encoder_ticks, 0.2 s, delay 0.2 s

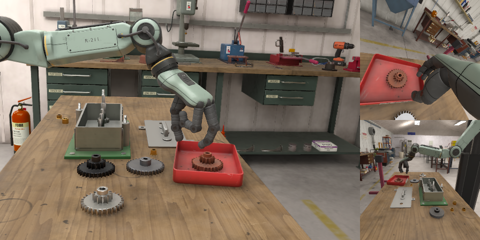R joints 77 29 72 -20 -69 36, 190 -678 95, 1 -1 -100, -34 -94 0, 48, tips 20 23 148, 30 89 150, 8 90 150, -13 48 79. Torso joints 773. Base. Camera -639 -775 364, 95 15 -26, 17 -98 6
2919,2372,2868,1815,1261,2454,48,20,23,148,30,89,150,8,90,150,-13,48,79,773,0,0,2048

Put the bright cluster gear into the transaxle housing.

2995,2258,3049,1837,1202,2402,48,20,23,148,30,90,149,8,90,150,-13,49,79,773,0,0,2048
